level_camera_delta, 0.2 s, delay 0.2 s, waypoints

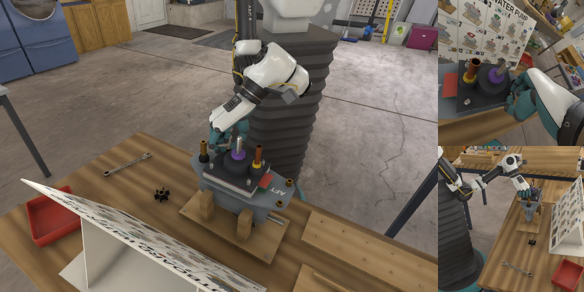R 24 370 463, 0 100 0, -93 0 -37, 2, tips 18 34 106, 18 59 108, 6 43 74, -9 40 66, -22 39 59. Base. Camera 562, 1 61 79, 100 -1 0

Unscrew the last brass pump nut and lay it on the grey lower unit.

R498501499500453500499t500509495i502489494m500500498r500500497l501500498 B500500500
